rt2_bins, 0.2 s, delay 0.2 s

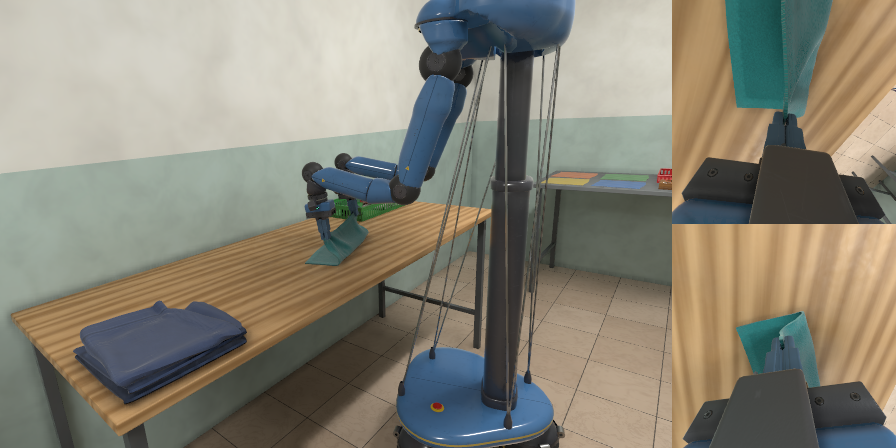R 486 -171 103, -12 -14 -98, -99 2 12, 4. L 471 174 104, -12 -5 -99, -99 0 12, 5. Base. Camera -91 1417 505, 37 -89 -26, -93 -37 -5

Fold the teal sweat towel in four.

0 140 128 118 129 139 126 238 139 129 117 129 140 128 236 128 128 128
